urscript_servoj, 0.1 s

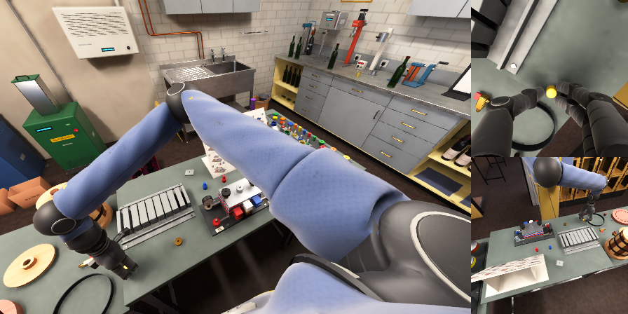R joints 90 -4 -112 105 -68 -6 -12, 519 221 24, 0 0 -100, -87 -50 0, 20, tips 0 -21 177, 15 21 178, -15 21 178. Torso joints 790. Base. Camera 130 -42 772, 64 -37 -67, -49 -87 0
servoj([1.5777, -0.0762, -1.9633, 1.8391, -1.1880, -0.0977, -0.2008])
rq_move(222)
set_thumb([0.000, -0.021, 0.177])
set_index([0.015, 0.021, 0.178])
set_middle([-0.015, 0.021, 0.178])
set_torso([0.790])
set_base([0.000, 0.000, 0.0000])

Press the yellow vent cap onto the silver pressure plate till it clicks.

rq_move(235)
set_thumb([0.000, -0.016, 0.177])
set_index([0.015, 0.017, 0.178])
set_middle([-0.015, 0.017, 0.178])
